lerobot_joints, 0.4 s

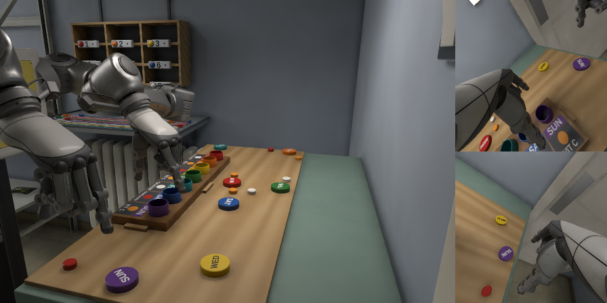R joints 68 78 -53 109 -113 76 -124, 612 -301 993, 0 0 -100, 99 -13 0, 66, tips 10 -2 135, 20 108 136, 6 52 102, -11 44 71. L joints 73 26 -62 113 43 -97 80, 608 -73 958, 0 0 -100, -98 20 0, 74, tips 9 10 133, 16 -112 134, 6 -47 80, -11 -43 71. Torso joints 644. Base. Camera 948 -630 1208, -31 91 -28, 95 32 0
{"right_j1.pos": 68.5, "right_j2.pos": 78.2, "right_j3.pos": -53.3, "right_j4.pos": 109.4, "right_j5.pos": -112.6, "right_j6.pos": 75.9, "right_j7.pos": -123.6, "right_grip.pos": 63, "right_thumb_x.pos": 9.9, "right_thumb_y.pos": -2.3, "right_thumb_z.pos": 134.6, "right_index_x.pos": 19.8, "right_index_y.pos": 107.5, "right_index_z.pos": 136.1, "right_middle_x.pos": 5.6, "right_middle_y.pos": 51.6, "right_middle_z.pos": 101.5, "right_ring_x.pos": -10.8, "right_ring_y.pos": 43.8, "right_ring_z.pos": 71.5, "left_j1.pos": 72.8, "left_j2.pos": 25.6, "left_j3.pos": -62.3, "left_j4.pos": 113.3, "left_j5.pos": 42.6, "left_j6.pos": -97.3, "left_j7.pos": 79.7, "left_grip.pos": 71, "left_thumb_x.pos": 8.7, "left_thumb_y.pos": 10.4, "left_thumb_z.pos": 132.9, "left_index_x.pos": 16.1, "left_index_y.pos": -112.5, "left_index_z.pos": 134.0, "left_middle_x.pos": 6.4, "left_middle_y.pos": -47.2, "left_middle_z.pos": 80.3, "left_ring_x.pos": -10.6, "left_ring_y.pos": -43.1, "left_ring_z.pos": 70.8, "t1.pos": 644.1, "forward.pos": 0.0, "left.pos": 0.0, "turn_left.pos": 0.0}

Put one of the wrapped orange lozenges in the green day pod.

{"right_j1.pos": 68.5, "right_j2.pos": 78.2, "right_j3.pos": -53.3, "right_j4.pos": 109.4, "right_j5.pos": -112.6, "right_j6.pos": 75.9, "right_j7.pos": -123.7, "right_grip.pos": 71, "right_thumb_x.pos": 9.1, "right_thumb_y.pos": -10.6, "right_thumb_z.pos": 133.3, "right_index_x.pos": 16.2, "right_index_y.pos": 112.4, "right_index_z.pos": 134.1, "right_middle_x.pos": 6.2, "right_middle_y.pos": 46.8, "right_middle_z.pos": 80.1, "right_ring_x.pos": -10.8, "right_ring_y.pos": 43.7, "right_ring_z.pos": 71.6, "left_j1.pos": 72.8, "left_j2.pos": 25.6, "left_j3.pos": -62.3, "left_j4.pos": 113.3, "left_j5.pos": 42.6, "left_j6.pos": -97.3, "left_j7.pos": 79.7, "left_grip.pos": 71, "left_thumb_x.pos": 9.1, "left_thumb_y.pos": 9.5, "left_thumb_z.pos": 133.1, "left_index_x.pos": 16.7, "left_index_y.pos": -112.7, "left_index_z.pos": 133.9, "left_middle_x.pos": 6.4, "left_middle_y.pos": -47.4, "left_middle_z.pos": 80.4, "left_ring_x.pos": -10.6, "left_ring_y.pos": -43.1, "left_ring_z.pos": 70.3, "t1.pos": 644.1, "forward.pos": 0.0, "left.pos": 0.0, "turn_left.pos": 0.0}
